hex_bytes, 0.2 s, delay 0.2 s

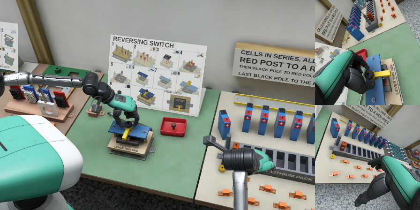R 218 857 585, 0 100 0, 68 0 73, 96, tips 15 -12 123, 21 106 124, 4 106 125, -13 107 122, -28 104 102. L -158 946 893, 1 100 -1, -100 1 -8, 20, tips 15 -22 124, 15 -71 126, 6 -44 72, -10 -41 65, -22 -40 58. Base. Camera 1926, -4 69 72, 100 5 0

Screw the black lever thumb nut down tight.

8008008008008008000008008008008008008008008008008008008008008008008027FD8057F48043ABCA98008008008008008008008008008008008007FB80E808800800800
